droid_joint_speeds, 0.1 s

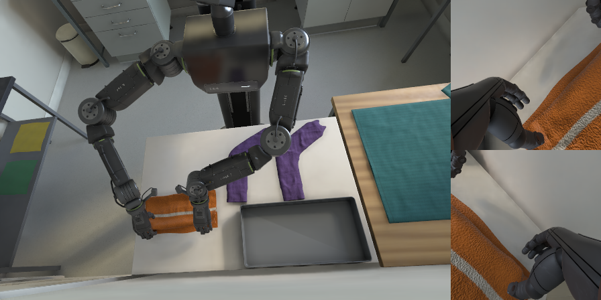R joints 75 60 -99 86 66 -34 28, 583 -329 43, -2 0 -100, 98 20 -2, 48, tips 13 9 104, 18 69 106, 3 70 105, -10 70 102, -23 72 92. L joints 70 -7 -94 63 37 -71 80, 565 -131 44, -2 1 -100, -100 1 2, 48, tips 12 -9 105, 18 -70 105, 3 -69 105, -11 -70 102, -23 -72 92. Torso joints 729. Base. Camera 694 83 959, -42 -13 -90, -3 99 -13

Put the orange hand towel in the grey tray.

[-0.06, -0.10, -0.12, -0.18, 0.01, 0.19, 0.00, 0.40, 0.000, 0.000, 0.000, 0.000, 0.000, 0.000, 0.000, 0.000, 0.000, 0.000, 0.000, 0.000, 0.000, 0.000, 0.000, -0.14, -0.09, -0.05, -0.22, -0.10, 0.15, 0.01, 0.40, 0.000, 0.000, 0.000, 0.000, 0.000, 0.000, 0.000, 0.000, 0.000, 0.000, 0.000, 0.000, 0.000, 0.000, 0.000, 0.014, 0.000, 0.000, 0.00]
